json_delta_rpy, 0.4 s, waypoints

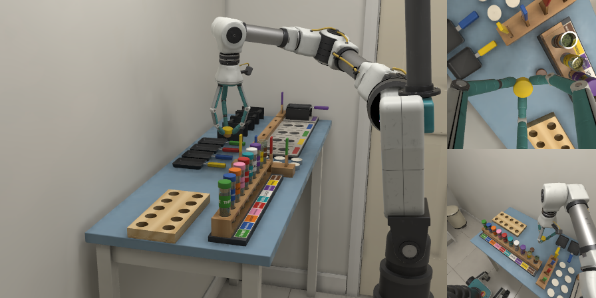R 530 -317 1013, 4 -6 -100, -46 88 -8, 24, tips 0 -16 197, 17 10 199, -17 11 199. Base. Camera 96 1334 1467, 25 -92 -29, -97 -26 0

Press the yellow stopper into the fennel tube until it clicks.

{"arm": {"position": {"x": -94.7, "y": 26.0, "z": 2.4}, "rotation": {"roll": -2.2, "pitch": -0.6, "yaw": -2.6}, "grip": 0.29, "thumb": {"thumb_x": 0.0, "thumb_y": 35.0, "thumb_z": -16.0}, "index": {"index_x": -50.0, "index_y": -28.0, "index_z": -30.0}, "middle": {"middle_x": 49.0, "middle_y": -30.8, "middle_z": -30.9}}, "base": {"forward": 0.0, "left": -0.1, "turn_left": 0.0}}
